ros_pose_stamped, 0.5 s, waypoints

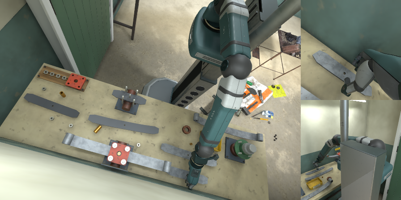R -74 715 35, -13 0 -99, 1 100 0, 31, tips 15 15 108, 16 79 108, 6 44 74. Base. Camera 316 740 866, -9 -41 -91, -95 -25 21
pose: {position: {x: -0.0738, y: 0.7154, z: 0.0346}, orientation: {x: -0.007, y: -0.998, z: 0.001, w: 0.064}}
gripper: {position: 0.0314}
thumb: {thumb_x: 0.0155, thumb_y: 0.0149, thumb_z: 0.1080}
index: {index_x: 0.0157, index_y: 0.0787, index_z: 0.1082}
middle: {middle_x: 0.0062, middle_y: 0.0438, middle_z: 0.0739}
base: {forward: 0.0000, left: 0.0000, turn_left: 0.000}

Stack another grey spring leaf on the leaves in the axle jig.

pose: {position: {x: -0.0803, y: 0.7178, z: 0.0035}, orientation: {x: 0.000, y: -0.998, z: 0.002, w: 0.063}}
gripper: {position: 0.0315}
thumb: {thumb_x: 0.0154, thumb_y: 0.0146, thumb_z: 0.1081}
index: {index_x: 0.0154, index_y: 0.0795, index_z: 0.1088}
middle: {middle_x: 0.0062, middle_y: 0.0438, middle_z: 0.0741}
